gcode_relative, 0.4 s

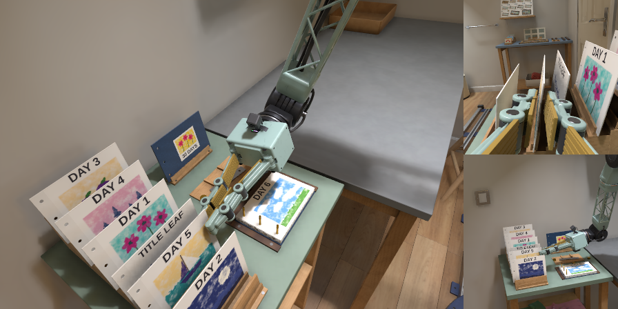R 869 275 125, 13 97 -20, 96 -17 -21, 13. Base. Camera 664 544 574, 36 -66 -66, -90 -42 -7

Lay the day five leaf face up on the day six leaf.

G91 G1 X-0.1 Y0.3 Z-0.1 A0.0 B0.1 C0.2 S0.0
